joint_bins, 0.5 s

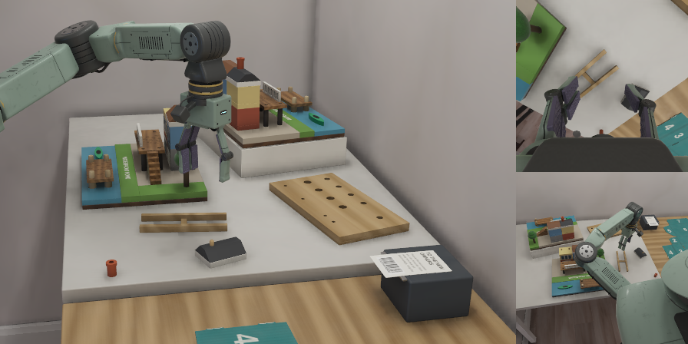R joints -48 106 77 103 72 99 81, 699 -49 124, 0 1 -100, 66 -76 -1, 76. Torso joints 582. Base. Camera 485 -1422 645, 21 91 -36, 98 -22 2

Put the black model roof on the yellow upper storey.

181 120 143 114 141 120 156 162 128 128 128 128
